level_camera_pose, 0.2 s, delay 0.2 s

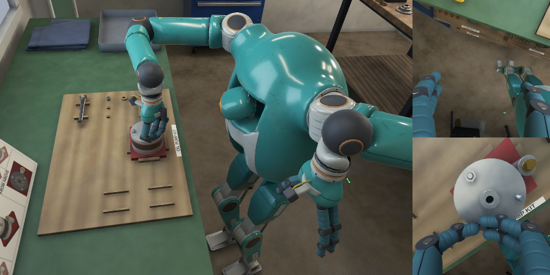R -114 733 746, 1 100 0, 43 0 90, 2, tips 0 -11 129, 12 6 129, -12 10 131. L 238 557 358, -1 100 -1, -43 0 90, 126, tips 0 75 145, 12 -74 147, -12 -74 147. Base. Camera 822, 5 69 72, 100 -7 0
R471683437501600500543500590002t500500500i500500500m500500500 L559639339499600499457500590126t500500500i500500500m500500500 B500500500

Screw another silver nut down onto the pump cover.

R471683437500600500597500526000t500505498i500498499m500495497 L559639340
